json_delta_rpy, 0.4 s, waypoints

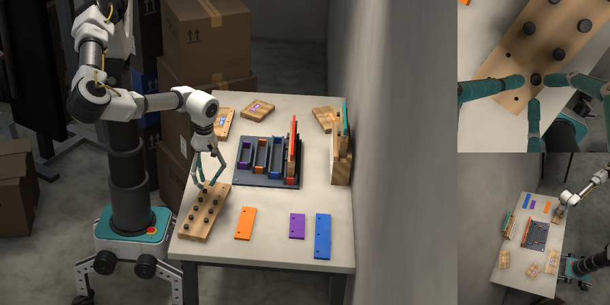R 376 -366 65, 0 1 -100, -100 -2 0, 26, tips 0 -19 199, 17 10 200, -17 10 199. Base. Camera 669 -2069 1381, -10 82 -57, 99 13 0

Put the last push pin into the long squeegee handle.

{"arm": {"position": {"x": -2.4, "y": -2.9, "z": -30.1}, "rotation": {"roll": -0.5, "pitch": 0.0, "yaw": 0.0}, "index": {"index_x": 0.4, "index_y": 0.3, "index_z": 0.3}, "middle": {"middle_x": 0.4, "middle_y": -0.2, "middle_z": 0.1}}, "base": {"forward": 0.0, "left": -0.1, "turn_left": 0.0}}
